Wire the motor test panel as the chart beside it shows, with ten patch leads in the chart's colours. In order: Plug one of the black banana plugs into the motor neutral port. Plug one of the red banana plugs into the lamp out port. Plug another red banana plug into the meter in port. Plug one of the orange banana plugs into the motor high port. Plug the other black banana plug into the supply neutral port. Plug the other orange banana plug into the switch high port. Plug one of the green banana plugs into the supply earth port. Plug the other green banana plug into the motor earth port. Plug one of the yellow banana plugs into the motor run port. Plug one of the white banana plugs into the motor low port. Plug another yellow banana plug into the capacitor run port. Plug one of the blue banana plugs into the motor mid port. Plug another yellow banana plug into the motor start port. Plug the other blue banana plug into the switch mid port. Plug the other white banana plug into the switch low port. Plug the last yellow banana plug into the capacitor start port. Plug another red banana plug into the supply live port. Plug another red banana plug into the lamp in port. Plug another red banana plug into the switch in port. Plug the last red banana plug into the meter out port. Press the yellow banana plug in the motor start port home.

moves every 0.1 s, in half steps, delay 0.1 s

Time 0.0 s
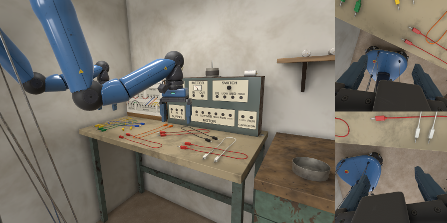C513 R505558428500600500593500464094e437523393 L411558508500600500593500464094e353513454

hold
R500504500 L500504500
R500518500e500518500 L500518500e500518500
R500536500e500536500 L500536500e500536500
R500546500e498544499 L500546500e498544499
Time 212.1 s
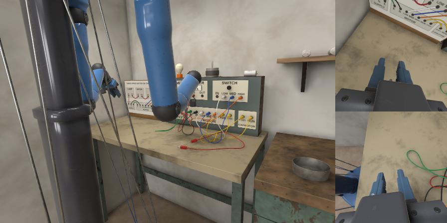C513 R496561492440574529544500590027e499539405 L415545557522575563594499467027e407540449

B501456499
B501463500
B500476500
B500491500
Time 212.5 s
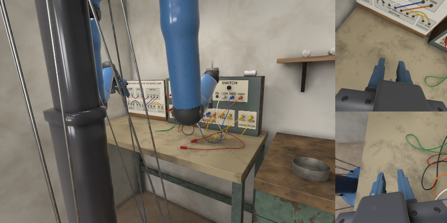C513 R514561480439573530544500590027e514539394 L433543544521574563594501467027e422540438

hold
hold
hold
hold
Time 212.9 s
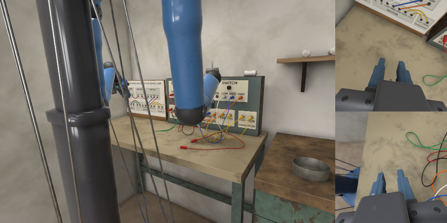C513 R513561480440574530544500590027e516539393 L432545544522575563594500467027e424540437

hold
hold
hold
hold
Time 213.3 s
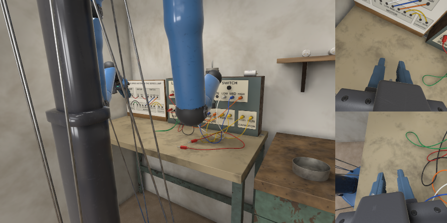C513 R515561479439574530544500590027e516539393 L434544543522574563594500467027e424540437

hold
R509508499499496497500
R525520493499490497504
R543538491497480495500
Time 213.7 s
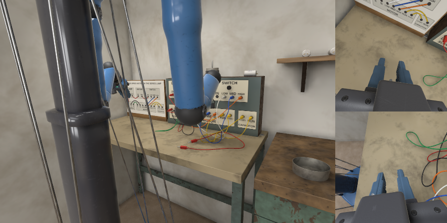C513 R515562479440574528543500590027e516539393 L433544544522575563594500467027e424540437

R558554489497472491507
R564562489497468489500
R562568488497470489500
R545568491499478491500
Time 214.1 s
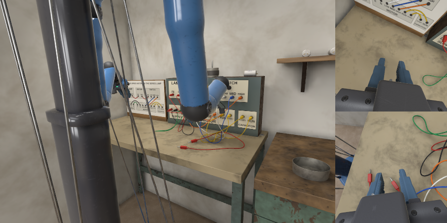C513 R526573477439578515524500597034e522537400 L433544544522575563594500467027e424540437

R527562494500486494500
R512546495
R504528499499498497500
R500512500
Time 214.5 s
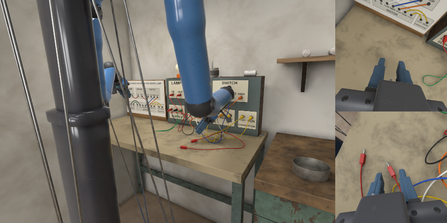C513 R533586476441581507512500599034e525536404 L433544544522575563594500467027e424540437

hold
hold
hold
hold
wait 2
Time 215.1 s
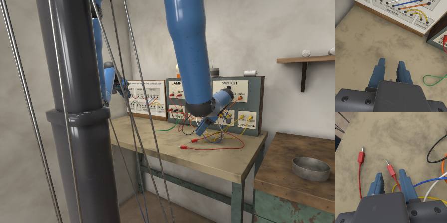C513 R533588475442581507512500599034e525535404 L433544544522575563594500467027e424540437

hold
R492508499501508492500
R481518500499514485500
R477530501497516484500
R479536502499514485500
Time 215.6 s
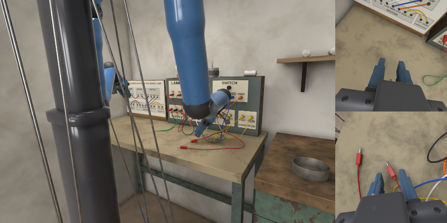C513 R531590476447584509517500598034e522537401 L433544544522575563594500467027e424540437

R485532500499508491500
R496522501499502497466
R500512500500500500500
hold
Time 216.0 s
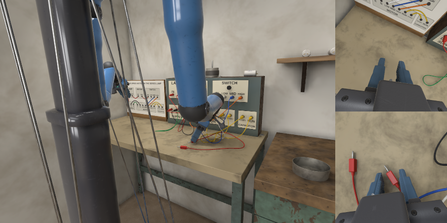C513 R528597476454588511524500597034e519538398 L433544544522574563594500467027e424540437

hold
hold
hold
R500498500
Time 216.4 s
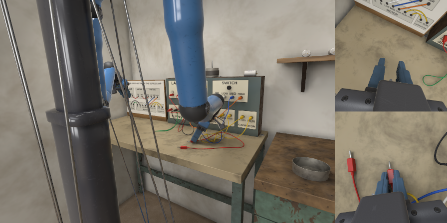C513 R528597476454588512524500597012e519538398 L433544544522575563594500467027e424540437

R500486500501500503500
R500470500503502505500
R501446503501504509500
R503426505503508511500
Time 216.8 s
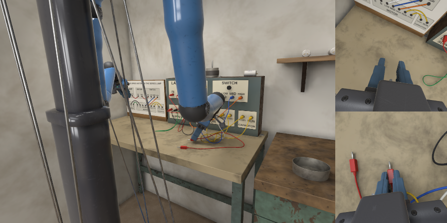C513 R528594476452587513525499597012e519538398 L433544544522575563594500467027e424540437

R512424510503526511500
R519434514503542509500
R521446519502548507500
R523458520501550504500
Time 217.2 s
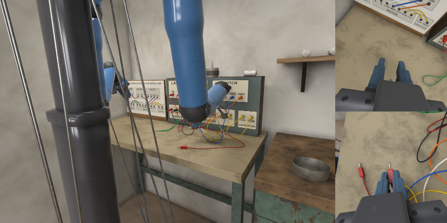C513 R531578478449583524542499591012e519538396 L433544544522575563594500467027e424540437

R523462520501550503500
R523462520504550501500
R523464520502552501500
R523464520502552501500
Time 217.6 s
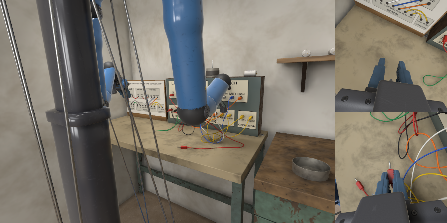C513 R536569482461581543574500568012e517539391 L433544544522575563594500467027e424540437

R523462520502550501500
R525462521504550501500
R525464521504550501500
R524464518502550501500
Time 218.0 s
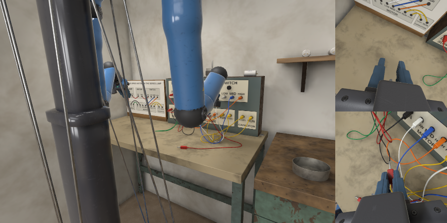C513 R541561487480580556594500534012e515539389 L433544544522575563594500467027e424540437

R521462519502550501500
R523462520502550501500
R525462521503550499500
R525462521503550499500
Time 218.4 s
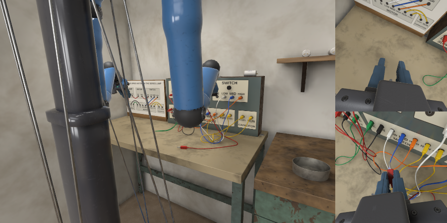C513 R547553491503579561600500496012e514539390 L433544544522575563594500467027e424540437

R525462521503550499500
R526466523502550501500
R533476534502548501500
R540488544503542499500
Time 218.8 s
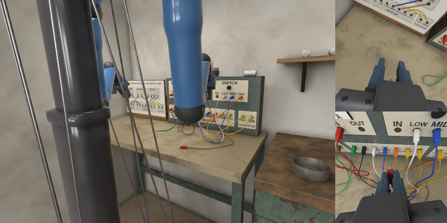C513 R553544497529578555589500454012e516537400 L433544544522574563594500467027e424540437

R539506548503524499500
R534520544500508500500
R526520531500502500500
R515512518
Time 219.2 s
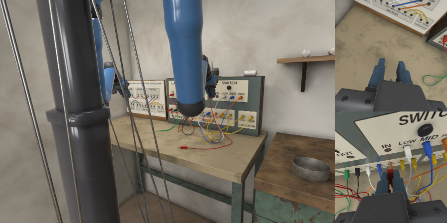C513 R561545506538578550580500440012e518535408 L433544544522575563594500467027e424540437

R506504508
hold
R498500499
hold
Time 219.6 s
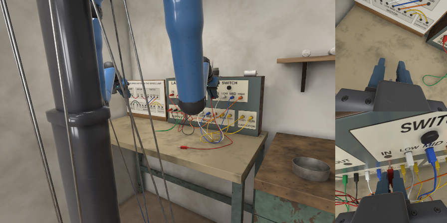C513 R563547509538577551580500440012e519534410 L433544544522575563594500467027e424540437

hold
hold
R505500506
R508500513497498501500
R512500516
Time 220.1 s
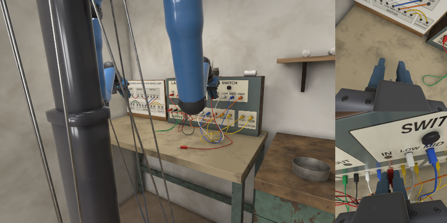C513 R564547510538578551580500440012e519534410 L433544544522574563594500467027e424540437

R514500517
R514498517
R514500517
R515500519
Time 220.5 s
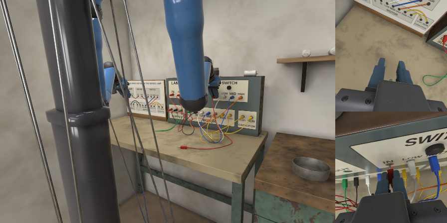C513 R566547513537578550581500441012e521533414 L433544544522574563594500467027e424539437

R516500522
R519500525
R522500530
R519500525
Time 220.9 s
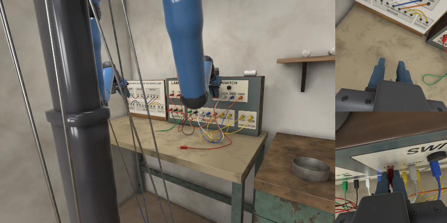C513 R568547515536580549581500441012e523531417 L433544543522574563594500467027e424540437

R515500519
R508500509505500497500
R500500500
R498500499
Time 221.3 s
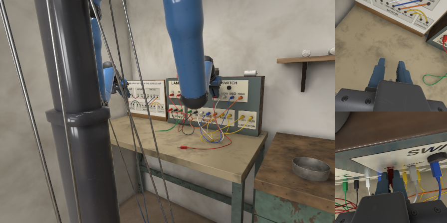C513 R568547515536579549580500441012e523531417 L433544543522574563594500467027e424540437

hold
hold
hold
R500500500500500500515
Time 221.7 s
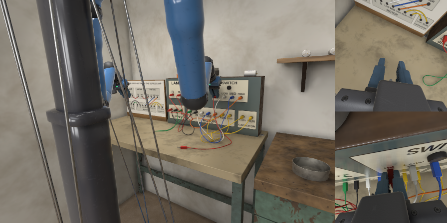C513 R568547515537578550580500441012e522532416 L433544544522574563594500467027e424540437

hold
hold
hold
R499498497
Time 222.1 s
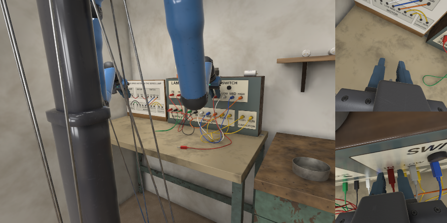C513 R567547515537578550580500441027e522532416 L433544544522575563594500467027e424540437

R496492492
R490482486
R479468472
R468458456
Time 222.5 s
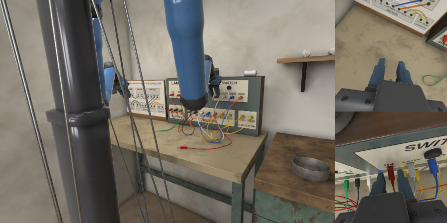C513 R566544513537578550580500441027e522532415 L433544544522575563594500467027e424540437

R452462439500494500500
R444476425500484500500
R447500431501468498500
R455524444503456499500
